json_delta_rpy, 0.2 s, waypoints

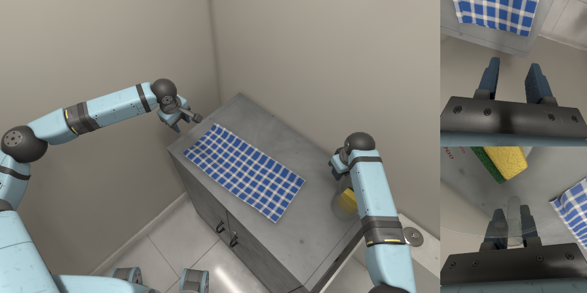R 493 -731 1015, 0 0 -100, -33 94 0, 22. L 643 -184 1111, 8 -7 -99, -76 64 -11, 40. Camera 78 -403 1839, 54 9 -84, 4 -100 -8

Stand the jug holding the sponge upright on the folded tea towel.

{"right": {"position": {"x": 5.4, "y": 12.4, "z": 25.0}, "rotation": {"roll": -0.1, "pitch": 0.2, "yaw": 0.0}, "grip": 0.00}, "left": {"position": {"x": -0.1, "y": 0.5, "z": 0.2}, "rotation": {"roll": -0.3, "pitch": -0.2, "yaw": -0.1}}}
